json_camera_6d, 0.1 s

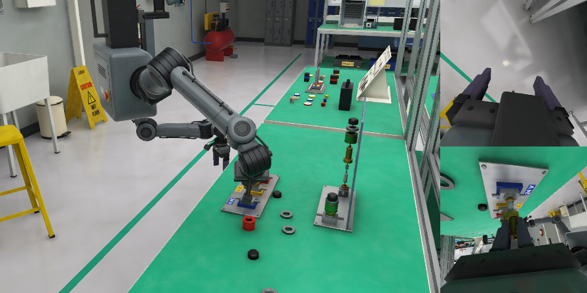R 86 100 1230, -1 31 95, -100 0 0, 18. L 4 105 2086, 0 92 39, 46 35 -82, 94. Base. Camera 1468, 0 -92 -39
{"right": {"position": [0.086, 0.100, 1.230], "rotation": [-0.001, 0.950, -0.312, -1.000, -0.003, -0.005], "gripper": 0.018}, "left": {"position": [0.004, 0.105, 2.086], "rotation": [0.889, -0.174, 0.423, 0.458, 0.345, -0.819], "gripper": 0.094}, "base": [0.000, 0.000, 0.000]}

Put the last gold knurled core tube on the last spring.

{"right": {"position": [0.087, 0.111, 1.234], "rotation": [-0.001, 0.950, -0.313, -1.000, -0.002, -0.004], "gripper": 0.000}, "left": {"position": [0.004, 0.105, 2.086], "rotation": [0.889, -0.174, 0.423, 0.458, 0.345, -0.819], "gripper": 0.094}, "base": [0.000, 0.000, 0.000]}
